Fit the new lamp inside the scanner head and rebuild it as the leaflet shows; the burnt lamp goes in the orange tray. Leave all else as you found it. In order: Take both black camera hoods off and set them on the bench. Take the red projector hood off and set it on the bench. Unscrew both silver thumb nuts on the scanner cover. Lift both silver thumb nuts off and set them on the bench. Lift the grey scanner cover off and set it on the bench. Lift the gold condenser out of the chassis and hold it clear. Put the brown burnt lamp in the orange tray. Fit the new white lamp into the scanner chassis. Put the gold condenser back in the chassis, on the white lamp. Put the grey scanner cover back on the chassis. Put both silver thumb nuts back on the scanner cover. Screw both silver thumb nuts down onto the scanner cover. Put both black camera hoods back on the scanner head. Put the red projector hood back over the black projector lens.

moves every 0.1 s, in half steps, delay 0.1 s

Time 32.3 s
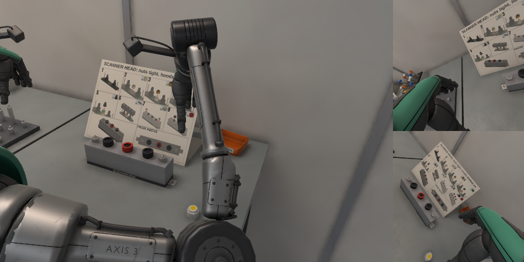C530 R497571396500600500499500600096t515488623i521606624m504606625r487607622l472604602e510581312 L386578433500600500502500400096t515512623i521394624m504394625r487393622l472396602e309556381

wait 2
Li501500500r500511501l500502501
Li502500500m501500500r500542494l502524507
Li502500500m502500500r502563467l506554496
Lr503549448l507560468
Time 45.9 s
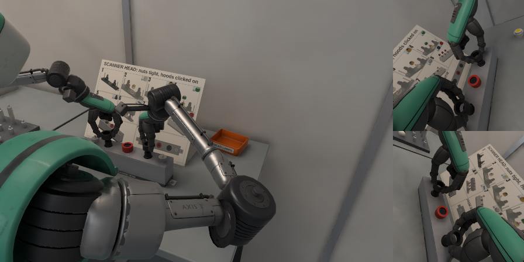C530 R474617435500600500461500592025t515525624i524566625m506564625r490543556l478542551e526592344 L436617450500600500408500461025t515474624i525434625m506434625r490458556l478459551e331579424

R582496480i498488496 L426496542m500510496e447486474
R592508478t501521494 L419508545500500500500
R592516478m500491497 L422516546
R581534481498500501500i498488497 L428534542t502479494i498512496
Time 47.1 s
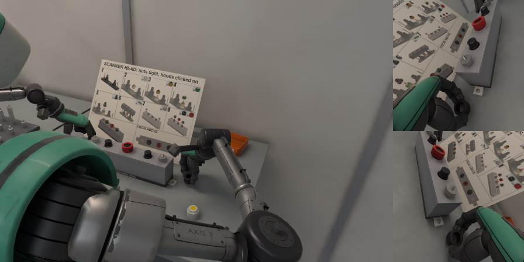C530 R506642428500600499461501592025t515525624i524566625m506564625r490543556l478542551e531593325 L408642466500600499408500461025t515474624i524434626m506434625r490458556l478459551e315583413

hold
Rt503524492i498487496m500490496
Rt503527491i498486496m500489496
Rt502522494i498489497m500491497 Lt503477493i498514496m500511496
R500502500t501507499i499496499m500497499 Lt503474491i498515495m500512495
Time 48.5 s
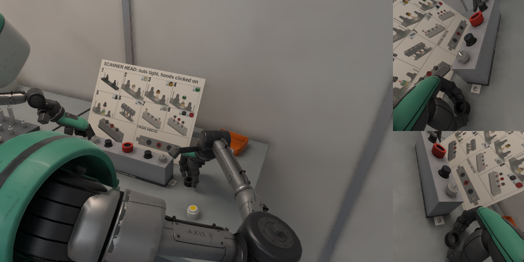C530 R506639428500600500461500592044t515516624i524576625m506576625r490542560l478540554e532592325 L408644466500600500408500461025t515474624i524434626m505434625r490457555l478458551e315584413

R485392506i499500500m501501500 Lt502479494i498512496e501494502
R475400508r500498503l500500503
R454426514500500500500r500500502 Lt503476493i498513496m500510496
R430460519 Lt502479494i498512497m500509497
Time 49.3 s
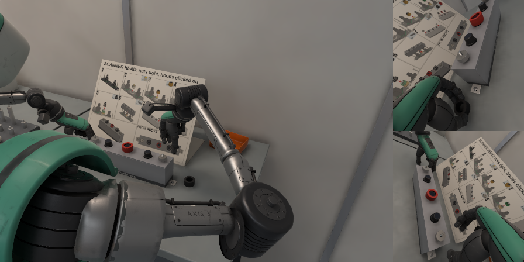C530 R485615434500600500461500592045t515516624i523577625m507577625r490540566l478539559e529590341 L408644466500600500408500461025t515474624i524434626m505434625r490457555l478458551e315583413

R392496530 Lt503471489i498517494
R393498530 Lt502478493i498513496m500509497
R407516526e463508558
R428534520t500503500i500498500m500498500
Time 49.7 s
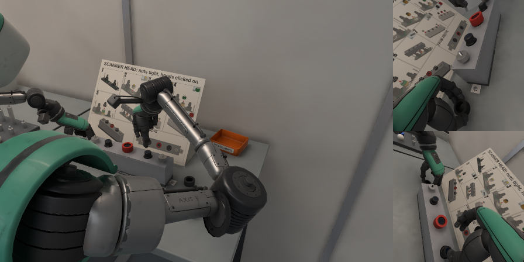C530 R463614440500600499461501592045t515516624i523577625m507577625r490540566l478539559e520592355 L408644466500600500408500461025t515474624i524434626m505434625r490457555l478458551e315583413

R460546512t500505500i500495500m500496500 Lt503475492i498514496m500511496
R486542503t500505500m500496500 Lt503472490i498516495m500512495
R500526500t500504500i500496500m500496500 Lt503471489i497517494m500513494
Rt500504500i500496500m500496500
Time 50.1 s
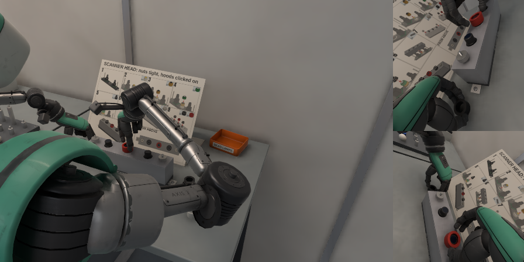C530 R456623442500600499461501592036t515521624i523572625m507573625r490540566l478539559e518595357 L408644466500600500408500461025t515474624i524434626m505434625r490457555l478458551e315583413

R500500500t500504500i500496500m500496500 Lt503474491i498515495m500511496
Rt500504500i500496500m500496500 Lt502480494i499512496m501508497
Rt500499500i500498500m500496500
Rt500499500i500501500m500496501
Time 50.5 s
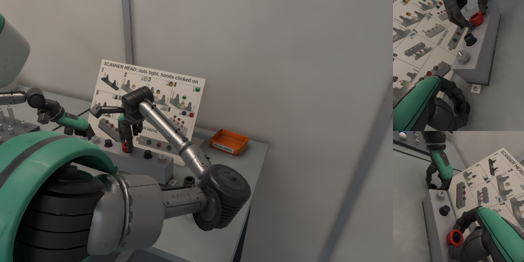C530 R456623442500600500461500592030t515524625i523569625m507569625r490540566l478539559e518595357 L408644466500600500408500461025t515474624i525434626m506434625r490457555l478458551e315583413

Rm500496501
Rt501508498i500496499m500498499
Rt502520495i499490498m499493496r500500497l501500498
R500494500t502521495i499490498m499492496
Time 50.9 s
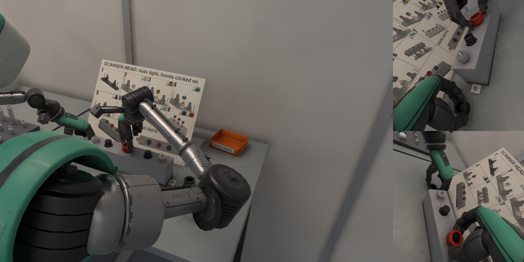C530 R456623442500600500461500592027t515525624i524568625m506566625r490540565l478539559e518595357 L408644466500600500408500461025t515474624i525434625m506434625r490457555l478458551e315583413

R500486500t502522494i499489497m499490496r500500497l501501497
R500484500t502525492i498487496m500488495r500500497
R500484500t502529490i498485495m500486494r500500497l501500498 Lt503478493m499510497
R499490498t502528491m500487495r500500497l500500498 Lt503475492i497514496m499511496
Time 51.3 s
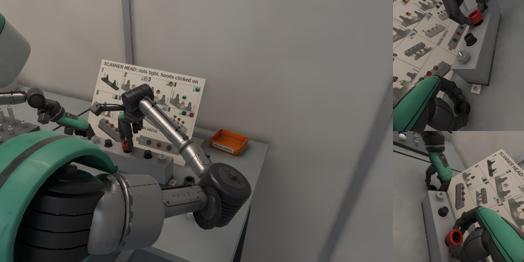C530 R456621442500600500461500592025t515526624i524567625m506565625r490540562l479540556e518595357 L408644466500600500408500461025t515474624i525434625m506434625r490457555l478458551e315583413

R500492500t502527491i498486496r500500497l500500498 Lt503479494i497512497m500509497
R500494500l500500498
R500494500r500501498l500501498
Lt502476492i498514495m500510496
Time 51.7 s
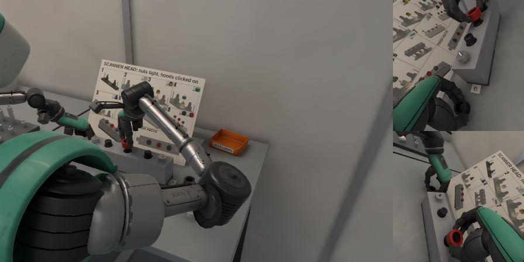C530 R456620442500600500461500592025t514526624i524567625m506565625r490540558l479540553e518594358 L408644466500600500408500461025t516474624i524434626m506434625r490457555l478458551e315583413

Lt503473491i498515495m500512496
Rt503527491r499501499l500501499 Lt502475492m500511496
Lt502479494i498512497m500508497
R500498500t503526491i498487496m499488495r500501499 Lt501484496i498509498m500506498
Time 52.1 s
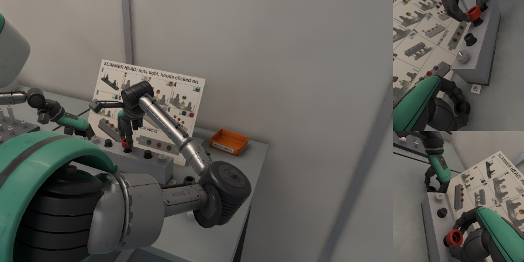C530 R456620442500600500461500592025t515526624i524567625m506565625r490542557l478541552e518594358 L408644466500600500408500461025t515474624i525434625m506434625r490457555l478458551e315583413

R500492500t503524492m499489495r500501499 L500498500t501494499i499503499m500502499
R504484499t503523493i498488497 Lt500501500i500500499m500499500
R520472490t502522493m500490496 Lt500501500i500499500
R542468477 Lt500501500i500498500m500498500
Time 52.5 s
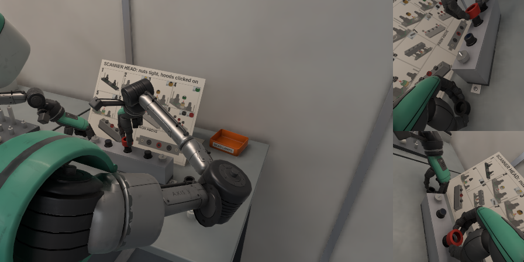C530 R457618442500600500461500592025t515526624i524567625m505565625r490542556l478542551e518593358 L408644466500600500408500461028t515476624i525433625m506433625r490457555l478458551e315583413

R566476465t502521493 L502496499t500502500i500498500m500498500
R584494456t502522493 L502494499t500505500i500493500m500494500r500501501l500501501
R592502450 L502482499t500508500i499491500m500492500r500503503l500501502
R596506449t502525492i498486496m500489496 L500464500500502500500t500501500i499498500m500498500r500501505l500501504
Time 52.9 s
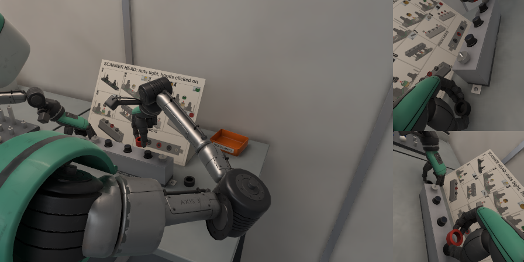C530 R473614433500600500461500592025t515526624i524567625m505565625r490542556l478542551e527591344 L408642466500600500408500461040t515481624i525426626m506426625r490458557l477458552e315583413

R596508449t502528490i498485495m500487494e536478408 L501430497500516500500t500497500r500501504l501502506
R594512450t502529489i498484495e532472408 L504406494500534500500t500496500r500501507l501501503
R592522450t501522493i498488496m500490496r500501499l500500499 L510396492502554499500r500501505l500500502
R588538452t502520494i498489497m500491496 L513410488500572500500r500500504l500500502
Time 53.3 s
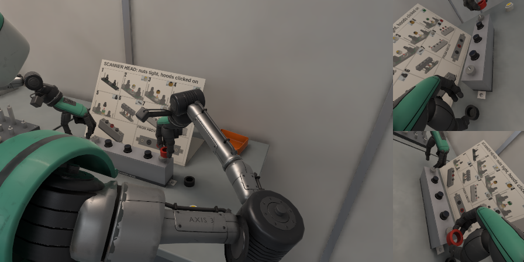C530 R490616424500600500461500592025t514526624i524567625m506565625r490543556l478542551e532587330 L409628465500600500403500475037t515479624i524427626m506427625r490460563l478460556e315580414

R584550456 L513438490500586500500
R578562458 L512466491498594501500
R572568460 L510484492500598500500l501500501e580500543
R567570463 L512490491500600500500e587496541
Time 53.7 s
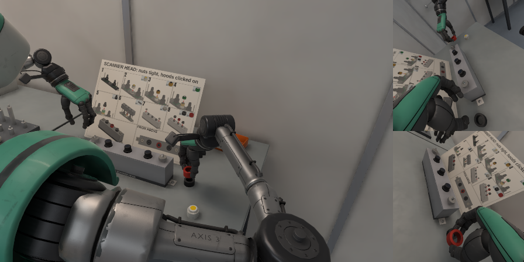C530 R507627415500600500461500592025t514526624i523567625m506565624r490543555l478542550e535583314 L411617463500600500406500534036t515479624i524427626m506427625r490460566l478460558e325579421

R555570470 L512494491500600500500l501501501e595492538
R540566477 L513496488498598501500e599492532
R522552489 L514496488500598500500e598488525
R507536495 L517496484501598502500e594476519
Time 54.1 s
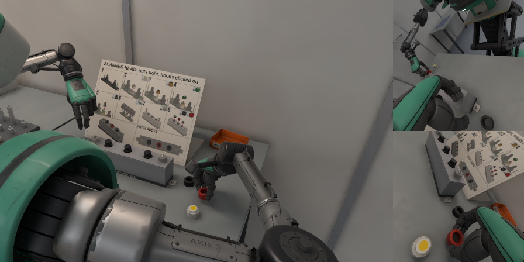C530 R517640409500600500461500592025t515526624i523567625m506565624r490543555l478542550e534581306 L413616461501600500449500586036t515479624i524427626m506427625r490460566l479461559e342578428

R499520498 L519498482501600502500e587456513
R497506499 L520498481501600502500e578430507
Rt502523493i498488496m500490496 L520496481501598502500e574412501
Rt502526492i498486496m500488496 L519498484501588502500e564418494
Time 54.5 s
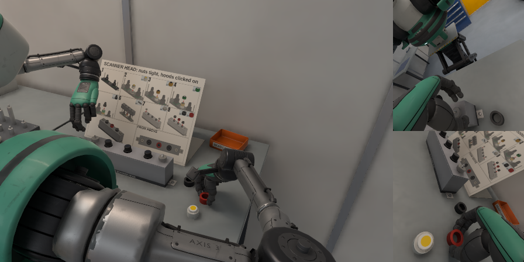C530 R517643409500600500461500592025t514526624i523567625m506565624r490543555l478542550e534582306 L417615458501600500517500599036t515479624i524427626m506427625r490460566l479461559e359570431

Rt503529490i498485495m500487495 L512496491500556500500e541452494
Le516484498
hold
L500500500
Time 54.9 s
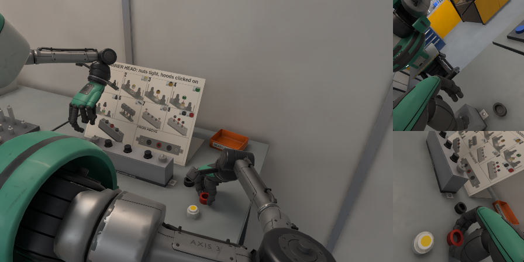C530 R517643409500600500461500592025t514526624i523567625m506565624r490543555l478542550e534582306 L419615456500600500548500588036t515479624i524427626m506427625r490460566l479461559e368559430

hold
Rt502522493i499489497m500490496 L504500499t500501500i500499500m500499500
R499502498t501508498i500496499m500497499 L515502494
R499500498t500499500i500501500m500501500 L528506489
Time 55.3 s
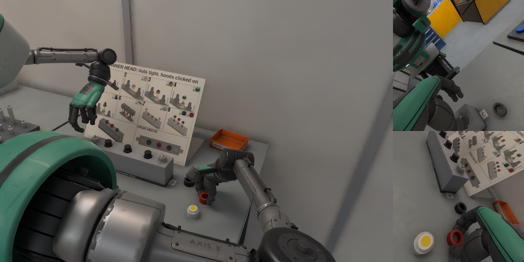C530 R517643409500600500461500592026t514525624i524567625m506565625r490543555l478542550e534582306 L420615455500600500548500588038t515479624i524427626m506427625r490460566l479461559e369559430

Rt500499500m500501500 L533520487
R500498500t500498500i499502500m500501500 L530534488
Rt500498500i499502500m500502500 L517540493
R498496501t500495500i500506500m500507500r500499501l500499501 L506536498
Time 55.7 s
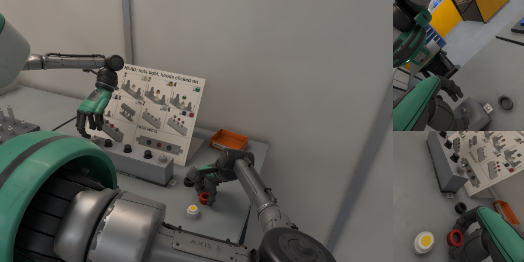C530 R517643409500600500461500592030t514523624i523569625m506567625r490543555l478542550e534582306 L426620453500600500548500588038t515480624i524427626m506427625r490460566l479461559e372561429

R498482501t501493500i500508500m500509500r500497503l500499503 L500532500500500500500e506508500
R498466501500504500500t501499500i501502500m500503500r500499505l501497504 L499528498
R491450506500526500500r500499504l501499505 L500516500
R481442512500552500500m501499500r500499506
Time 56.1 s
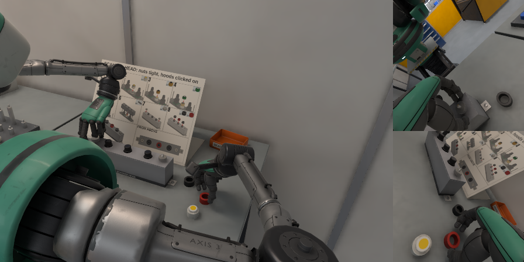C530 R517639409500600500463500593041t515519624i524575625m506574625r490541559l478539554e534581306 L426625453500600500548500588038t515480624i524427625m506427625r490460566l479461559e374564429

R469444519500572500500r500499505l500500502
R462454524498584501500r500500504l500500502
R460458529500592500500r500500502
R461458531500596500500l500500502
